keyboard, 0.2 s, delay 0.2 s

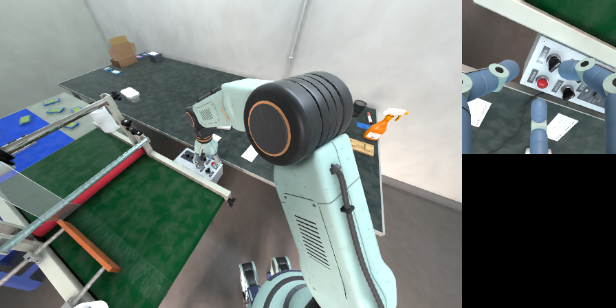R -97 549 410, 0 100 0, -81 0 58, 44, tips 0 -30 147, 26 15 146, -26 15 146. Base. Head -7 50. Camera 734, 0 77 64, 100 0 0

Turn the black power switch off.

esc
